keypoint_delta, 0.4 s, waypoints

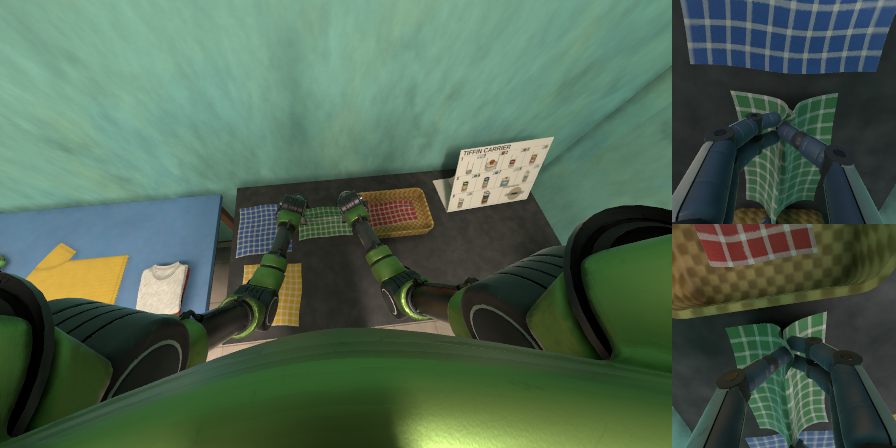R 45 897 470, 0 100 0, 6 0 -100, 0, tips 0 -1 143, 12 12 145, -12 12 146. L -151 898 458, 0 100 0, -6 0 100, 0, tips 0 2 142, 12 -12 145, -12 -11 145. Base. Camera 962, 0 90 43, 100 0 0

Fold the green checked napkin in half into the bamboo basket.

R500496500500501504501501495t500508496i500493497m500492497 L500496500500500501500500501t500494497i500507498m500506498
